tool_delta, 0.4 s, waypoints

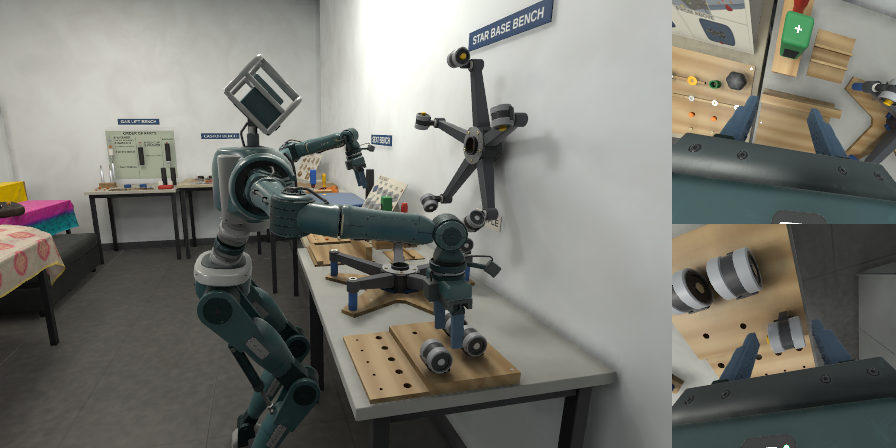R 223 395 724, 6 100 1, 15 0 -99, 68. L 111 225 1678, 27 96 6, 20 0 -98, 64. Base. Camera 500, 0 23 97, 100 0 0

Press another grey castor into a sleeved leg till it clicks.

R498499544499499495500 L500500500
